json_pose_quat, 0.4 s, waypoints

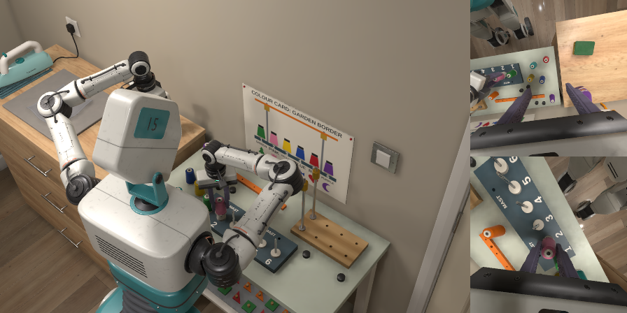R 400 38 94, 0 -1 -100, -68 74 0, 37. L 442 310 326, 9 -1 -100, 14 99 0, 90. Base. Camera -547 -761 1554, 57 43 -70, 56 -83 -6
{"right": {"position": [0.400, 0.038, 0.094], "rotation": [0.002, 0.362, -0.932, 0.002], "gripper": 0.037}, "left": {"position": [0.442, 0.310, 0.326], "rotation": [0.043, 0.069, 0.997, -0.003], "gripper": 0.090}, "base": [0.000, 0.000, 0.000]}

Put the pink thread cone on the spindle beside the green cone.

{"right": {"position": [0.400, 0.038, 0.068], "rotation": [0.002, 0.356, -0.935, 0.000], "gripper": 0.001}, "left": {"position": [0.442, 0.310, 0.325]}, "base": [-0.001, 0.000, 0.000]}
